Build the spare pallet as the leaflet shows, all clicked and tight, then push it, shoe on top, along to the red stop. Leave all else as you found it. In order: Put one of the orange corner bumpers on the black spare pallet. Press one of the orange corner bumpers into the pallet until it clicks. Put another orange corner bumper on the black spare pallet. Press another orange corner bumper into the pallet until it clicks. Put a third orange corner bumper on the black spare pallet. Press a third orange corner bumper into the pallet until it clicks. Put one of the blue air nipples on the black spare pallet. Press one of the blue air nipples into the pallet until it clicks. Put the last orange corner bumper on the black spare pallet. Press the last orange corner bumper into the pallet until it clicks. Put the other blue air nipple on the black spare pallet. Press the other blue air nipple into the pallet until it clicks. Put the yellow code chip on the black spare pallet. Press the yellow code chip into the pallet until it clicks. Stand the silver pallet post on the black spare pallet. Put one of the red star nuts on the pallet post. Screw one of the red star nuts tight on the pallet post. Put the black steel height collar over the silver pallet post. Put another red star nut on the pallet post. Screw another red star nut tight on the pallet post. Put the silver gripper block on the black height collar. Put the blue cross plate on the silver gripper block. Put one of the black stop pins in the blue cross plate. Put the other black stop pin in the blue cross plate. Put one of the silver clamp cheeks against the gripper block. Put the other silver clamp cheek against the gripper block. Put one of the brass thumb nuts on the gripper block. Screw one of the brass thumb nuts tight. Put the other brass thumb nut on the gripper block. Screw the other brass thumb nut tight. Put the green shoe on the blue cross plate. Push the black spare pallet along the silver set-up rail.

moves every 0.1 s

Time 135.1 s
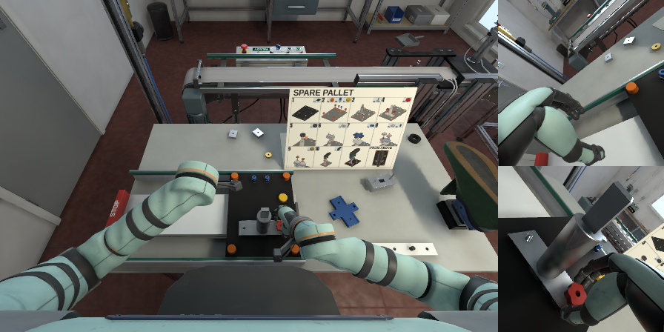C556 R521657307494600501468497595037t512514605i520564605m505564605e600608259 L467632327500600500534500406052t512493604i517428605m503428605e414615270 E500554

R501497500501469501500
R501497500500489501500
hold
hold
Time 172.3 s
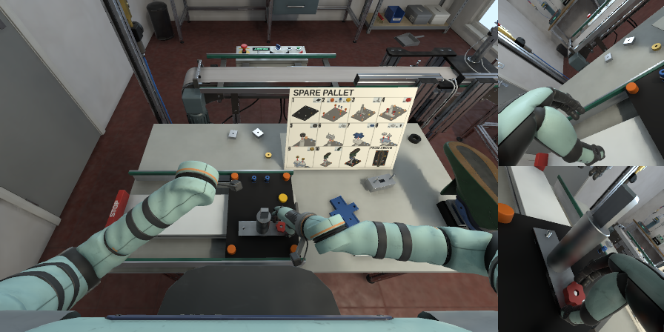C556 R521658307494600500445496583037t513514605i520564605m505565605e607596272 L467632327500600500534500406052t512493604i517428605m503428605e414615270 E500554

hold
R500498499
R500498500500496500500t500503500i500497500m500497500
R499499499501478500500t500505500i500495500m500495500
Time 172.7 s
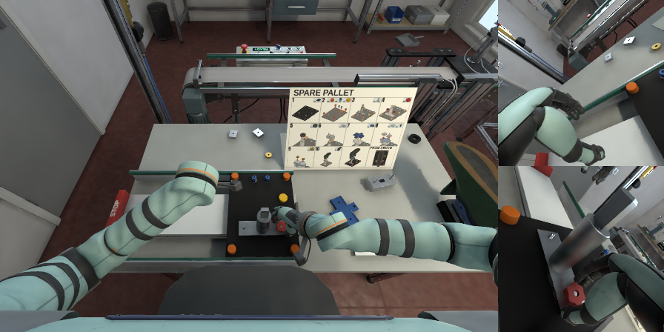C556 R521658307494600500441496581036t513515605i520564605m505564605e608594274 L467632327500600500534500406052t512493604i517428605m503428605e415615271 E500554

R499500499502462500500t500505500i500495500m500495500e504460537
R500499501502474500500t500505500i500495500m500495500
Rt500499500i500495500m500495500
R500498499500500501500i500495500m500495500
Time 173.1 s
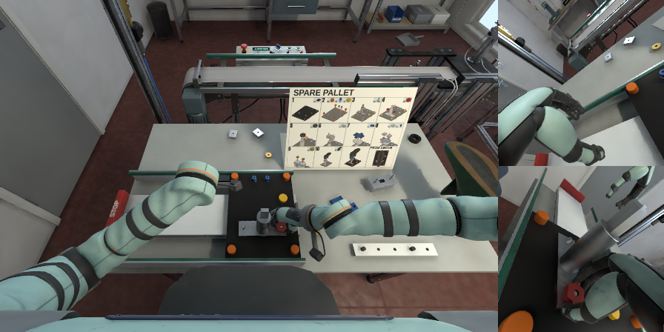C556 R521658307494600500417495555027t513518605i520558606m505557605e609584282 L467632327500600500534500406052t512493604i517428605m503428605e414615270 E500554

R500498498499506500500i500499500m500494500
R499499498498524500500t500505499i500497499m500498499
R499499498497543500500t500511498i499495498m500496497e491545462
R501499499497552500500t502517496i499493498m499494496
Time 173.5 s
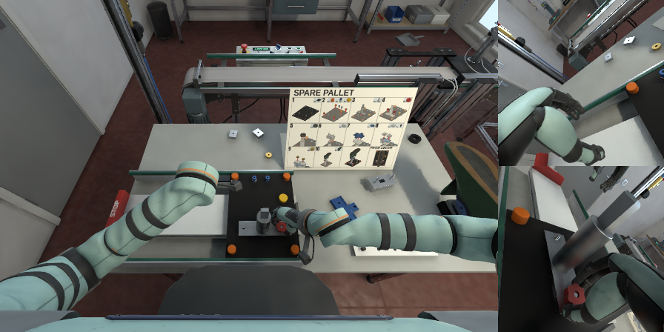C556 R521658307493600499441497581026t512518604i520556605m506557606e607594274 L467632327500600500534500406052t512493604i517428605m503428605e415615270 E500554

R501499499497554500500i499493498m499491496
R500498499497554499500e453554454
R500498499497554499500m500492497
R500498499498554499500
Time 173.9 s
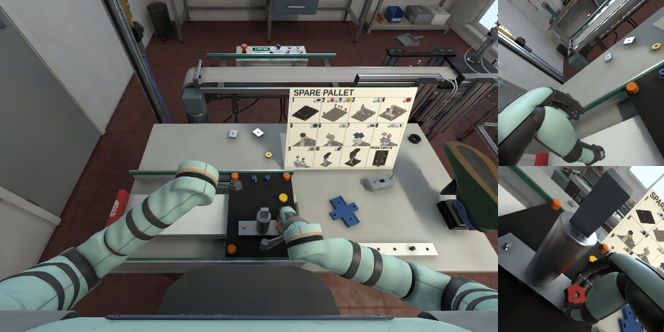C556 R521658308492600499519503598024t513519604i520555605m505556605e588617254 L467632327500600500534500406052t512493604i517428605m503428605e415615270 E500554

R500498498498550498500t501511498i499495499m500494498e423529458
R500498498498531498500t501504500i500499500m500498500
Rt501500500i500501500m499500500
R501499499500500499500t501498500i500501500m499501500
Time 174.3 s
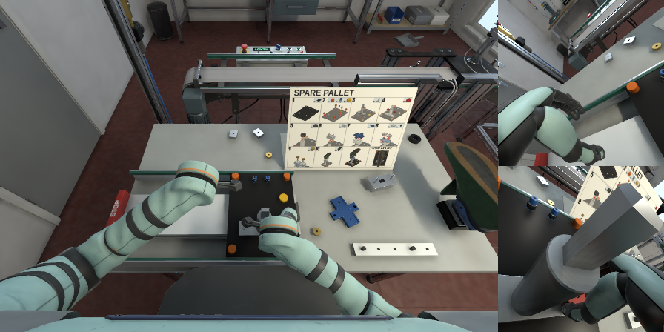C556 R521658308493600499561505579026t512518605i520556605m505558605e568625242 L468632327500600500534500406052t512493604i517428605m503428605e415615271 E500554

R501499498501495500500t501498500i500502500m500501500
R500498499502479500500t500498500i500503500m500502500
R500498499503463500500t500496500i500504500m500504500e559480533
R501499499503455500500t500498500i500504500m500504500
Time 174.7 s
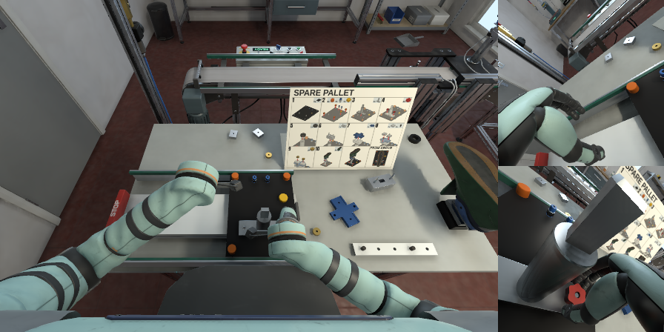C556 R521658308494600501534502594031t513516605i520559605m505560605e582621250 L468632327500600500534500406052t512493604i517428605m503428605e415615271 E500554

R501499499502457500500i500504500m500504500
R501498499501474501500
R501498499500491501500
hold
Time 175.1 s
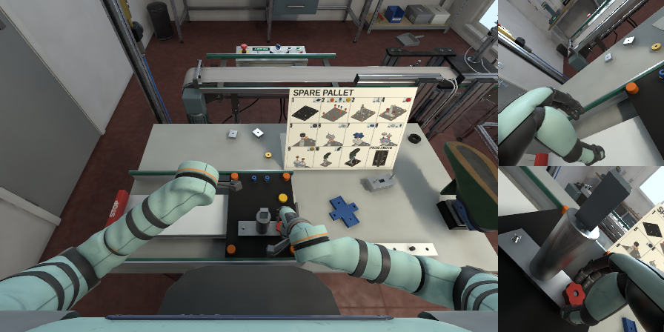C556 R521658307494600500493499600036t513515605i520563605m505564605e596611260 L467632327500600500534500406052t512493604i517428605m503428605e414615270 E500554

hold
hold
R500499500i500501500
R500499500500499500500e502497505
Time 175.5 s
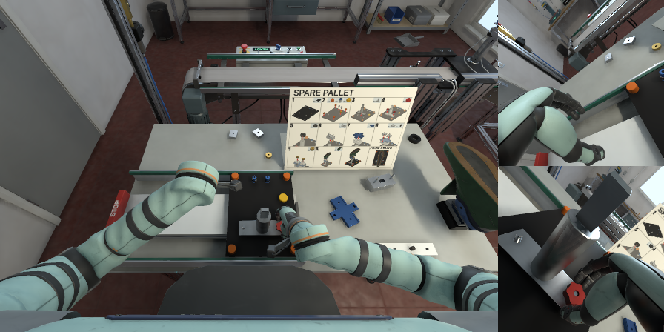C556 R521658307494600500493500600036t513515605i520564605m505564605e597611260 L467632327500600500534500406052t512493604i517428605m503428605e415615271 E500554

R500499500500497500500
R499498499500497500500
hold
hold
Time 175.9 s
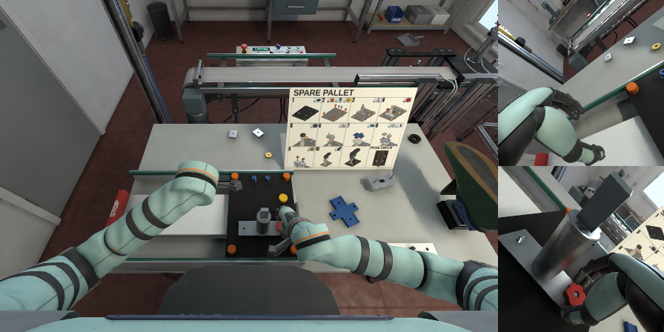C556 R521658307494600500490500599037t513515605i520564605m505564605e598609262 L467632327500600500534500406052t512493604i517428605m503428605e415615270 E500554

R500499499t500503500i500497500m500497500
Rt500505500i500495500m500495500
Rt500505500m500495500
Rt500505500i500495500m500495500
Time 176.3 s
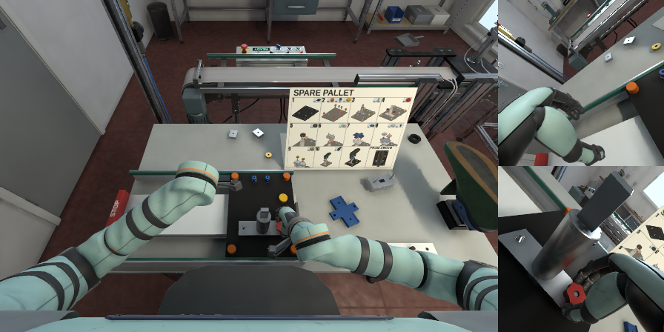C556 R521658307494600500490500599029t513518605i520560605m505560605e598609262 L467632327500600500534500406052t512493604i517428605m503428605e415615271 E500554

Rt500499500i500495500m500495500
Rt500499500i500495500m500495500
Rt500507499i499497500m500497499
Rt502523493i498492497m500491496
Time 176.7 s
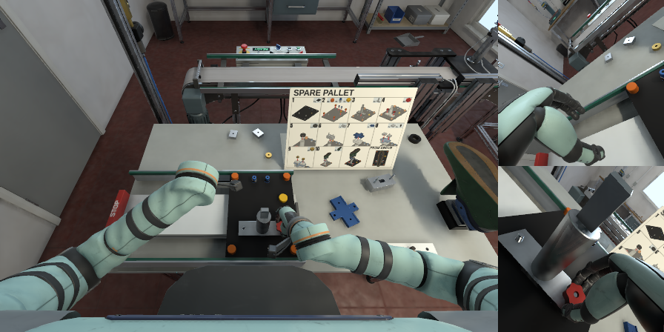C556 R521658307494600500490500599026t513518605i520557606m505556606e598609262 L467632327500600500534500406052t512493604i517428605m503428605e415615270 E500554

Rt504536486i497485495m500486493
Rt505538483i498483494m499483492
R500498499500503500500t505537483i498481493m499482492
R500498500499518500500
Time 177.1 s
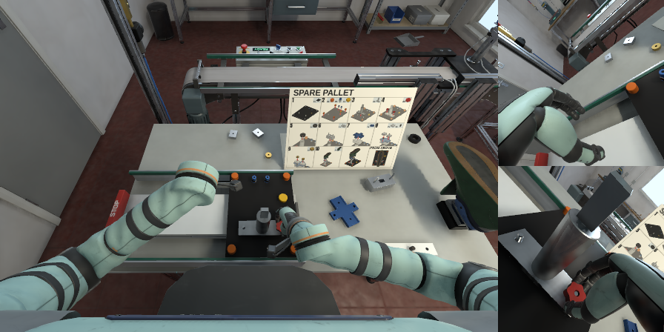C556 R521658307493600500496500600022t513521604i521556605m504555605e597610261 L467632327500600500534500406052t512493604i517428605m503428605e414615271 E500554

R500498500498535500500
R500498500498542500500e445534462
R500498499498540500500
R500498499498525499500
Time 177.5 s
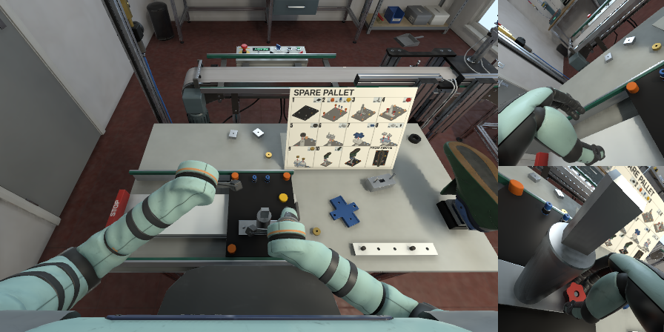C556 R521658307493600500550504587022t512521604i521555605m504556605e577623247 L468632327500600500534500406052t512493604i517428605m503428605e415615271 E500554

R500498499499509499500t504529489i497487496m500487495
R500498499500501500500t502510498i499495499m500495498
R500498499501498500500t501499500i500501500m500499500
Rt501499500i500501500m500501500
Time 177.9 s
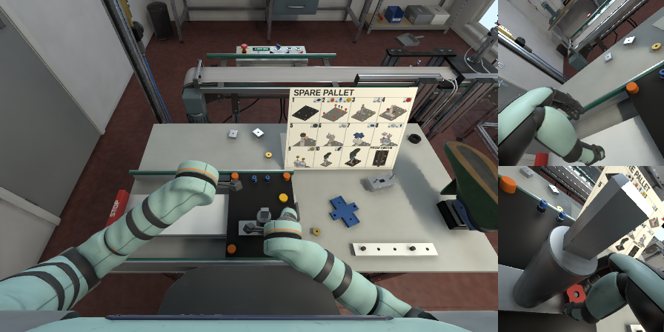C556 R521658307493600500551503586025t512518605i522557605m504557605e573624245 L467632327500600500534500406052t512493604i517428605m503428605e415615270 E500554

R500499499500498500500t501499500i500502500m500501500
R500499499500498500500t500499500i500502500m500502500
R500498499500494500500t500495500i500505500m500506500e511496507
R500498500501477500500t501494500i499507500m501509500
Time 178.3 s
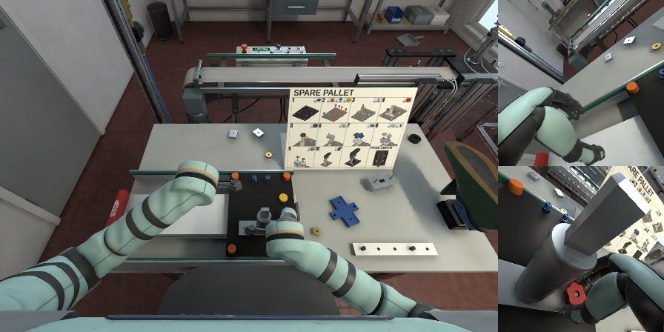C556 R521658307494600500542503591032t512516605i521561605m504561605e576623247 L468632327500600500534500406052t512493604i517428605m503428605e415615271 E500554

R500499500503460500500t501496500i499505500m501506500e559471539
R501499499503453501500t501499500i499502500m501502500
R502499499502451501500t500501500
R501498499502451501500e543448544
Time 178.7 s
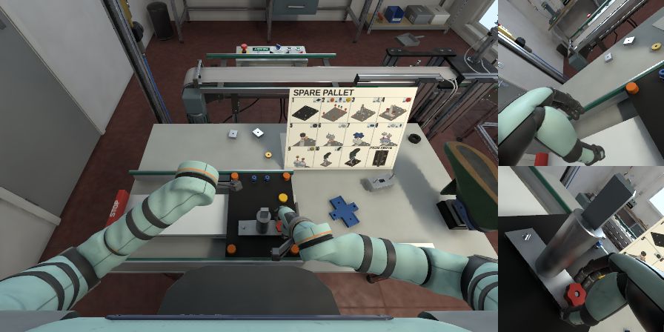C556 R521658307494600500472498596038t513513605i520564605m505565605e599607264 L467632327500600500534500406052t512493604i517428605m503428605e414615270 E500554

R500498499503451501500t500501500
R500498499503451501500
R500498499502454501500e508448544
R500498500501472501500
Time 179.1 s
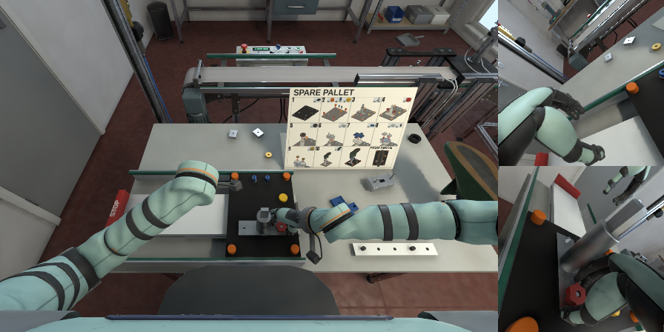C556 R521658307494600501418494557037t513514605i520564605m505564605e609585282 L467632327500600500534500406052t512493604i517428605m503428605e415615270 E500554

R501497501500490501500
R500498499499498500500
hold
hold
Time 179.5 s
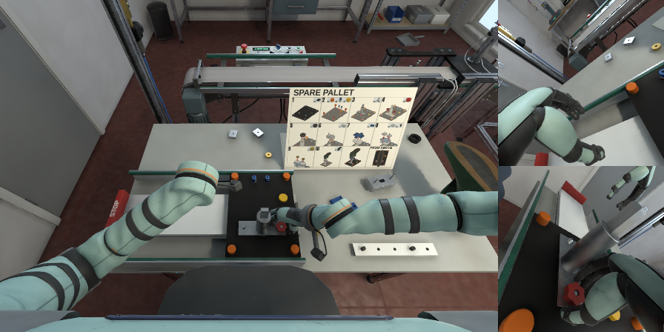C556 R521658307493600500416495554037t513514605i520564605m505564605e609582285 L467632327500600500534500406052t512493604i517428605m503428605e415615270 E500554

R499498499499513500500
R499499500498527500500
R500499500498532500500
R500498499499531500500
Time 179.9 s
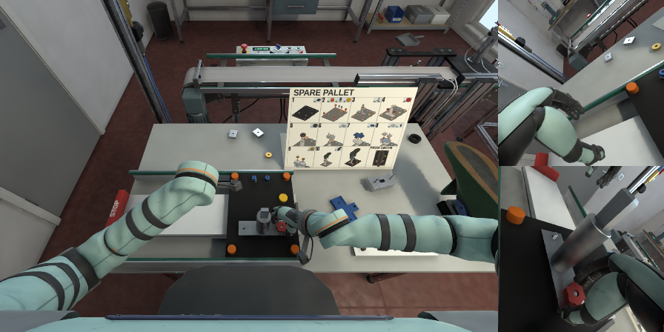C556 R521658307493600499442497581037t513514605i520564605m505564605e608592276 L467632327500600500534500406052t512493604i517428605m503428605e415615270 E500554

R500498499500519500500
hold
hold
Rt500503500i500497500m501497500
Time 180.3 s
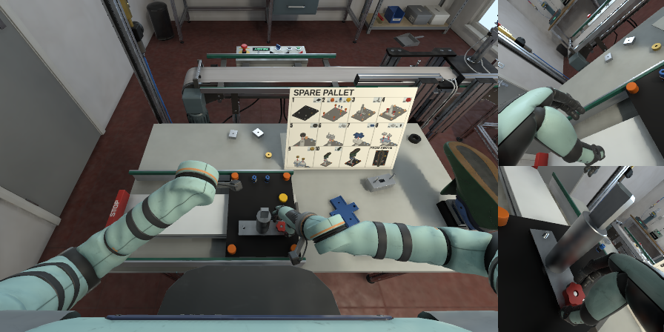C556 R521658307493600500451497587037t513514605i520564605m505564605e607597272 L467632327500600500534500406052t512493604i517428605m503428605e415615270 E500554

Rt500505500i500495500m501495500
R499499499500501500500t500505500i500495500m500495500
Rt500505500i500495500m500495500
Rt500500499i500495500m500495500
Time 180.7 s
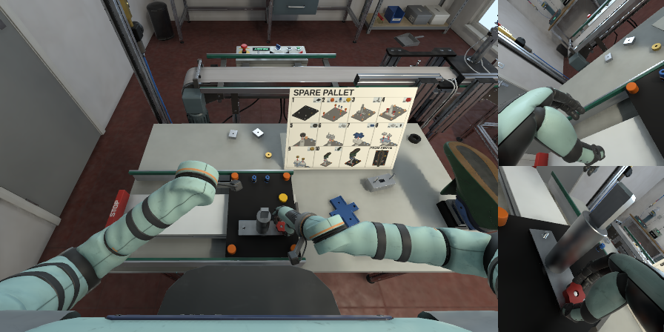C556 R521658307493600499452497588027t513518605i520558605m505558605e606597271 L467632327500600500534500406052t512493604i517428605m503428605e415615271 E500554

R500498499i500495500m500495500
Rt500502500i499499500m500499500
Rt501517497i499493498m499494497
Rt503531490i498487495m499488494
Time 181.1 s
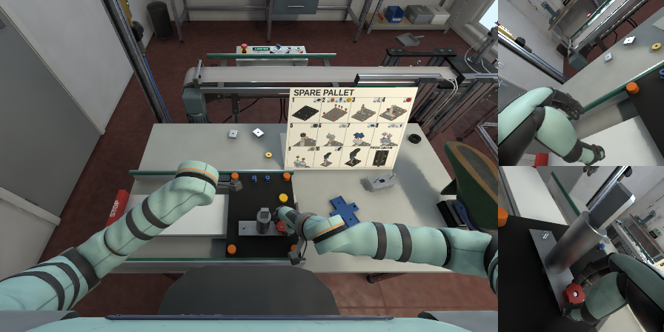C556 R521658307493600499452497588024t512520605i520557606m505556605e606597271 L467632327500600500534500406052t512493604i517428605m503428605e415615270 E500554

Rt505538483i497481493m499482492
R499499499500503500500i497481493
R499499499499518500500t505536483i497479493m499482492
R499498500498534500500e476534475
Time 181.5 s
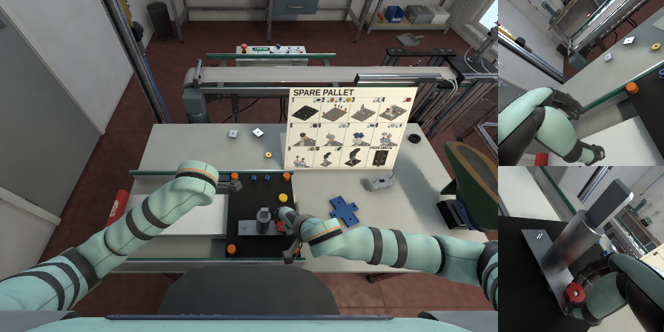C556 R521658307493600499469498595022t510521604i520556605m504556605e604601268 L467632327500600500534500406052t512493604i517428605m503428605e414615270 E500554

R499499500498542499500t507536483
R499499499498541499500
R500499499499526499500e471523478
Rt510528490i497486495m502487494
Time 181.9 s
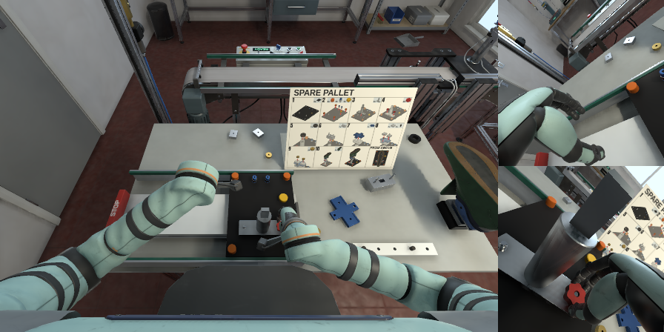C556 R521658307493600500515501599020t505522603i521555605m502555605e591615256 L468632327500600500534500406052t512493604i517428605m503428605e415615271 E500554

R500499500500501500500t505510498i499495498m501495498
R501498500500499500500t502499500i500501500m499500500
R501498499500498500500t502499500i500502500m499501500
R500499499500498500500t501499500i499502500m499502500
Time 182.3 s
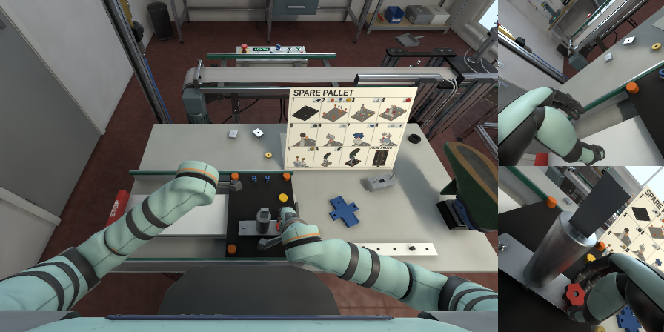C556 R521658307493600500513501599024t506519604i522557605m502556605e591615257 L467632327500600500534500406052t512493604i517428605m503428605e415615271 E500554

R499499499500498500500t501498500i499502500m500502500
R500498499500496500500t502495500i499505500m500505500
R500498499501486500500t505493500i499508500m502507500
R500499499502475500500t506495500i499506500m503506500
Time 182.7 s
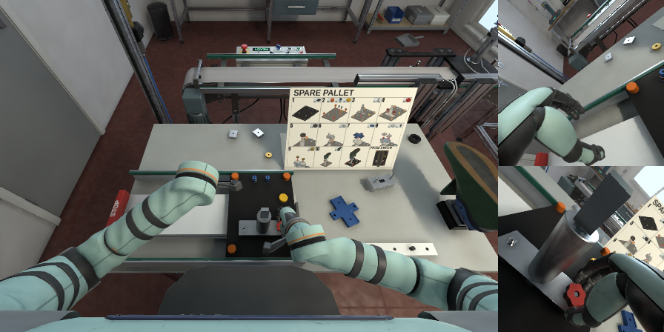C556 R521658307493600500497500600035t509514604i520563605m503562605e595612259 L467632327500600500534500406052t512493604i517428605m503428605e415615271 E500554

R500499500502471500500t504499500i500503500
R500498500502472500500t503501500e524470527
R500498499501482501500
Rt501501501m501500500
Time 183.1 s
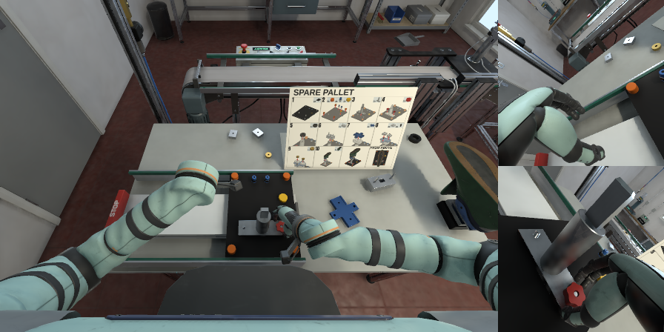C556 R521658307493600500465497594037t512514604i520565605m505564605e604601268 L467632327500600500534500406052t512493604i517428605m503428605e414615270 E500554

hold
R500498499
R500498499500501500500
R500499500499509500500
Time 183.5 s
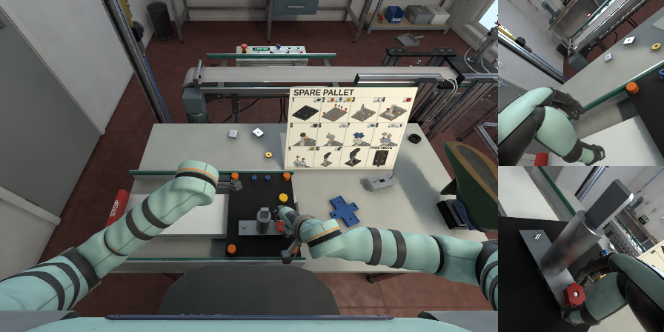C556 R521657307493600500467498594037t512515605i520565605m506564605e604601269 L467632327500600500534500406052t512493604i517428605m503428605e415615270 E500554

R500499500499516500500
R499499498500512500500
R499498498
R500499499500501499500
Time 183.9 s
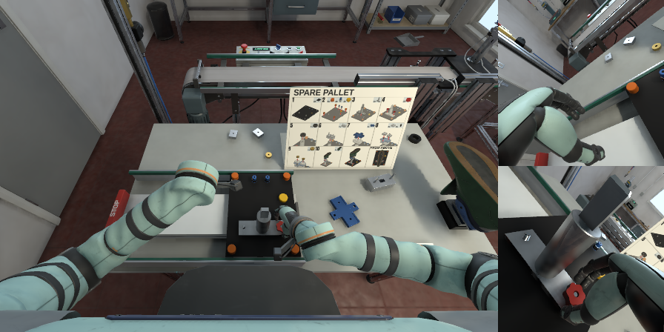C556 R521657307493600500481499598037t512515605i520565605m506564605e601606265 L467632327500600500534500406052t512493604i517428605m503428605e415615271 E500554

Rt500504500i499497500m500498500
Rt500506500i500495500m500495500
Ri500495500
Rt500506500i500495500m500495500
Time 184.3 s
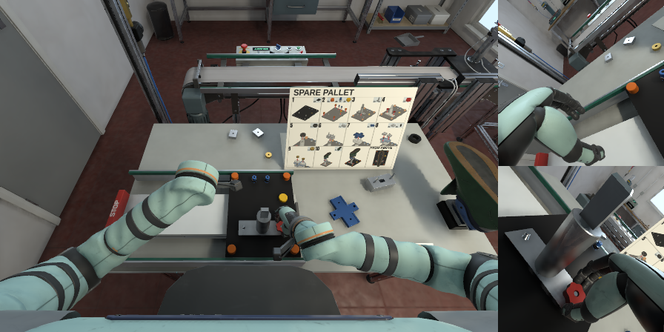C556 R521658307493600500481499598029t512518605i520560605m506560605e600606265 L467632327500600500534500406052t512493604i517428605m503428605e415615270 E500554

Rt500500499i500495500m500495500
Ri500495500m500495500
Rt501509498i499497499m500498499
Rt502525493i498491497m499492496
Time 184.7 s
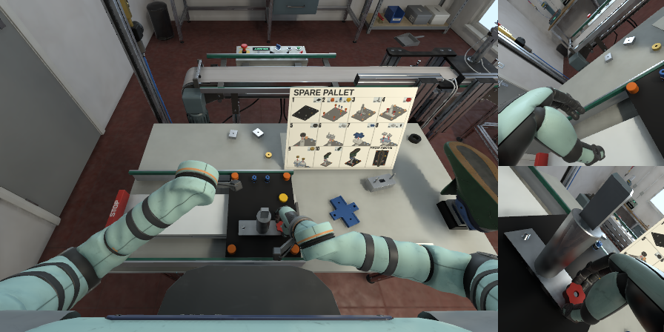C556 R521658307493600500481499598025t512519604i520557605m506557605e600606265 L467632327500600500534500406052t512493604i517428605m503428605e415615270 E500554

Rt504537485i498485494m499486493
Rt505539482i498482494m499484493
R500498500500503500500i498481493
R499498500499518500500
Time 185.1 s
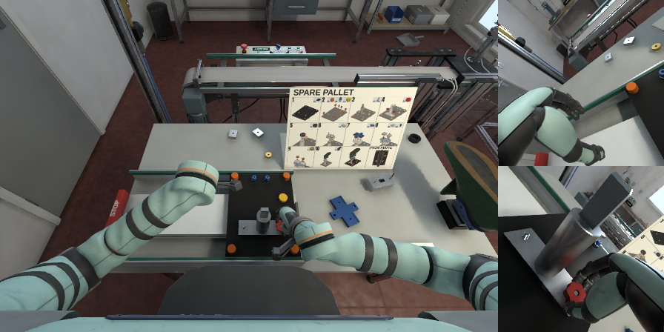C556 R521658307493600500487499599022t511522604i521557605m505557604e600607264 L467632327500600500534500406052t512493604i517428605m503428605e414615271 E500554

R499498500498534500500e464532471
R499498500497542500500t509537482m500483492
R500498500498541499500
R500498499499525499500e463517478
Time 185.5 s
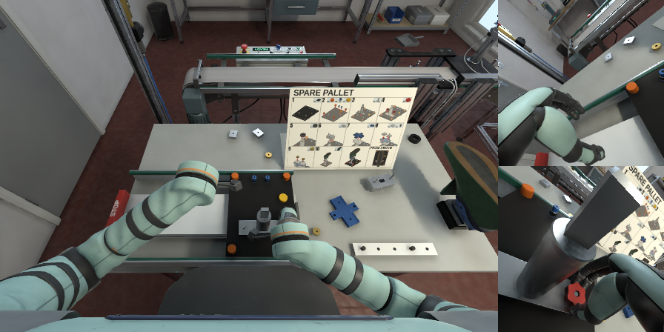C556 R521658307493600500541503591019t502524603i523554605m507557604e581621250 L467632327500600500534500406052t512493604i517428605m503428605e415615271 E500554

R500498499500509499500t514528490i496488496m498487495
R501498499500502500500t506509499i498496499m499495499
R501498499500499500500t502499500i500501500m499500500
R501498499500498500500t502498500i500502500m500501500
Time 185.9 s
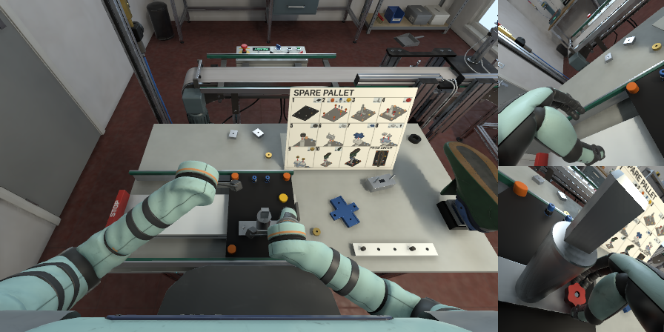C556 R521658307493600500543503590022t501522603i523555605m506558605e578622248 L467632327500600500534500406052t512493604i517428605m503428605e415615270 E500554

R500498499500498500500t502498500i500502500m500502500
R500498499500498500500t502498500i500502500m500502500
R500498499500496500500t503494500i500506500m500506500
R500498499501486500500t508492501i500509500m499506500
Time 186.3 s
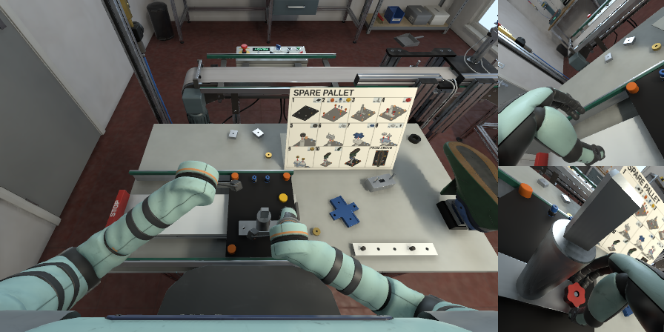C556 R521658307493600500539503592028t503519603i523559605m506560605e580621249 L467632327500600500534500406052t512493604i517428605m503428605e415615271 E500554

R500499499502475500500t508494501i498506500m499504500e536481526
R500499500502471500500t507498501m499501500
R501498500501472500500i498500500
R501498499501482500500
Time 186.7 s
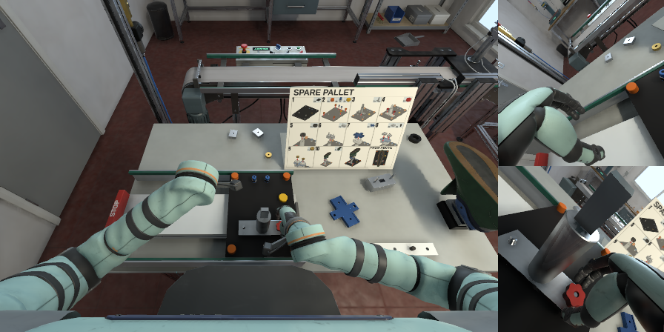C556 R521658307494600500500500600038t511514604i521565605m505564605e595612260 L467632327500600500534500406052t512493604i517428605m503428605e415615270 E500554

R500498498500494501500
Rt501501500
R499499499
hold
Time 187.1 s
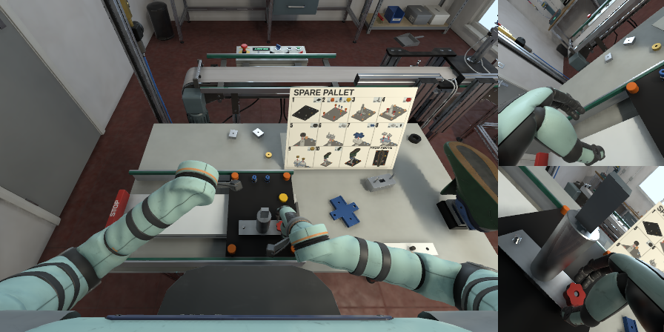C556 R521658307493600500495500600037t512514604i521565605m505564605e597610261 L467632327500600500534500406052t512493604i517428605m503428605e415615271 E500554

R500499500500498500500
R500498499500497500500
R500498499e503496504
hold
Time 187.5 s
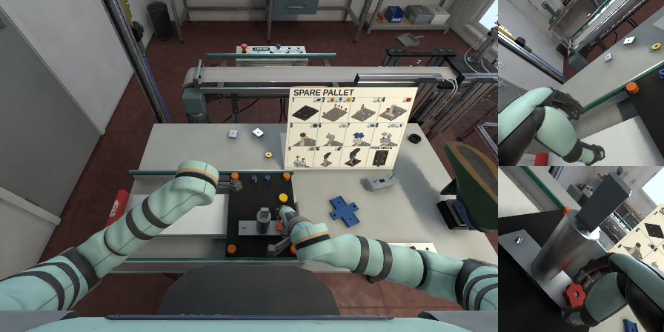C556 R521658307493600500492500600037t512514604i521565605m505564605e597609263 L467632327500600500534500406052t512493604i517428605m503428605e415615270 E500554

hold
Rt500502500i499498500m500498500
Rt500504500i499496500m500496500
Rt500504500m500496500
Rt500504500i500496500m500496500
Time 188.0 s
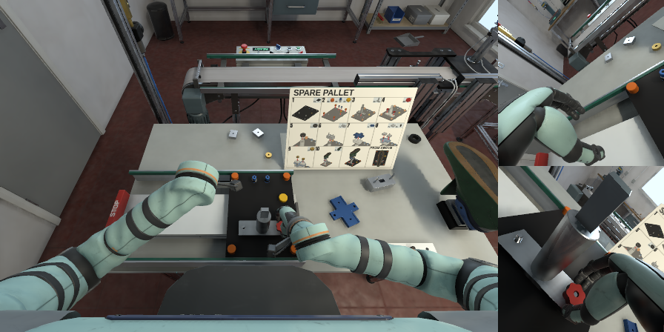C556 R521658307493600499492500600031t512517604i520561605m505561605e598609263 L467632327500600500534500406052t512493604i517428605m503428605e415615271 E500554

Rt500503500i500496500m500496500
Rt500498500m500496500
Ri500497500m500496500
Rt501500500i500501500m500501500
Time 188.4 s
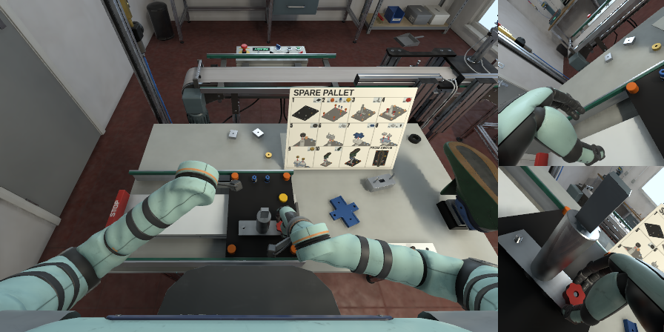C556 R521658307493600499492500600028t512516604i520558605m505557605e598609263 L467632327500600500534500406052t512493604i517428605m503428605e415615270 E500554

Rt501515497i500495499m500494498
Rt503529491i499488497m500488495
R500499499500503500500t504537484i498483494m499483492
R500499499499518500500i498483494m499483492
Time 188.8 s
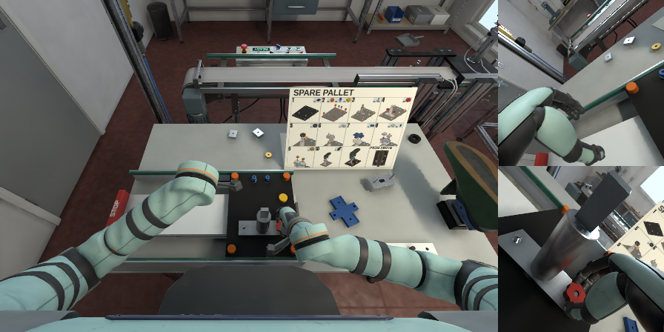C556 R521658307493600499498500600023t513521604i520556605m505557604e597609262 L467632327500600500534500406052t512493604i517428605m503428605e414615271 E500554

R499498500498534500500t504536484i497482494m499482492
R500498500498541499500e445534463
R500499499498540499500t508535484i497484494
R501499498498526499500t512535484m499481492
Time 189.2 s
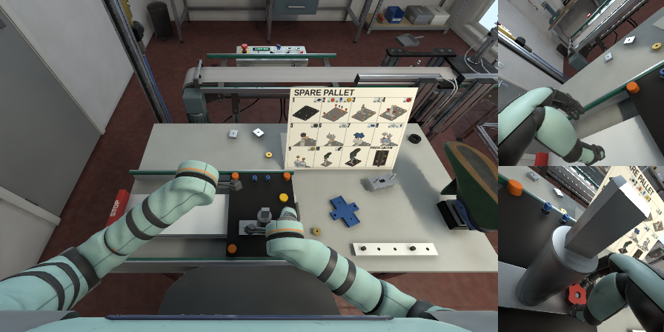C556 R521658307493600500551504586020t504522603i521554604m506557605e577623247 L468632327500600500534500406052t512493604i517428605m503428605e415615270 E500554

Rt512527490i498489496m499485494
R502499498t506509498i498497499m499494498
R502499498501499500500t502499500i499501500m499500499
R502499498501498500500t502498500i499502500m499501499
